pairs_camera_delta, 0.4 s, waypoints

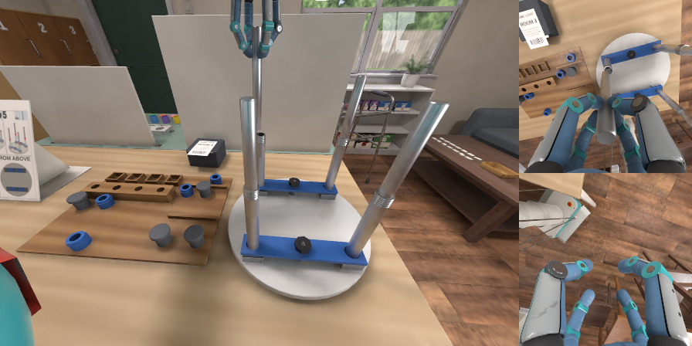R 456 55 -99, 0 81 59, 85 31 -43, 47, tips 0 -30 123, 29 0 123, 0 30 123, -30 0 123. L -4 -232 330, 0 81 59, 90 -25 35, 13, tips 0 12 122, 12 0 123, 0 -14 122, -15 0 122. Base. Head 32 36. Camera 1172, 0 -81 -59

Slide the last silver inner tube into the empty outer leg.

R: position x=+0 y=+0 z=+0 grip=-1 index index_x=+0 index_y=+0 index_z=+0 middle middle_x=+0 middle_y=+0 middle_z=+0 ring ring_x=+0 ring_y=+0 ring_z=+0 | L: position x=+7 y=+7 z=+5 rotation rx=+0.1 ry=+0.0 rz=-0.1 grip=-13 thumb thumb_x=+0 thumb_y=-18 thumb_z=-11 index index_x=-28 index_y=+0 index_z=-20 middle middle_x=+0 middle_y=+26 middle_z=-17 ring ring_x=+28 ring_y=+0 ring_z=-19 | base forward=+0 left=+0 turn_left=+0.0
